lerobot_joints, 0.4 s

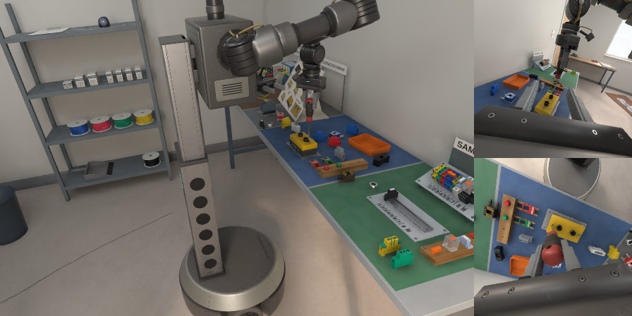R joints 105 7 -108 120 -68 5 168, 397 -55 232, -1 1 -100, -56 83 1, 32. L joints 37 75 -91 130 15 19 43, 350 186 242, 34 -94 -6, -94 -34 0, 54. Torso joints 823. Base. Camera -192 -1201 698, 19 86 -48, 96 -26 -8
{"right_j1.pos": 105.0, "right_j2.pos": 6.9, "right_j3.pos": -107.6, "right_j4.pos": 120.3, "right_j5.pos": -68.4, "right_j6.pos": 5.2, "right_j7.pos": 167.9, "right_grip.pos": 29, "left_j1.pos": 37.1, "left_j2.pos": 74.6, "left_j3.pos": -90.9, "left_j4.pos": 130.1, "left_j5.pos": 14.9, "left_j6.pos": 19.4, "left_j7.pos": 43.5, "left_grip.pos": 49, "t1.pos": 823.1, "forward.pos": 0.0, "left.pos": 0.0, "turn_left.pos": 0.0}

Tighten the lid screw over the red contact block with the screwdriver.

{"right_j1.pos": 105.5, "right_j2.pos": 7.0, "right_j3.pos": -107.8, "right_j4.pos": 120.5, "right_j5.pos": -68.1, "right_j6.pos": 5.6, "right_j7.pos": 161.4, "right_grip.pos": 0, "left_j1.pos": 37.1, "left_j2.pos": 74.7, "left_j3.pos": -90.9, "left_j4.pos": 130.2, "left_j5.pos": 14.9, "left_j6.pos": 19.4, "left_j7.pos": 43.4, "left_grip.pos": 49, "t1.pos": 823.1, "forward.pos": 0.0, "left.pos": 0.0, "turn_left.pos": 0.0}
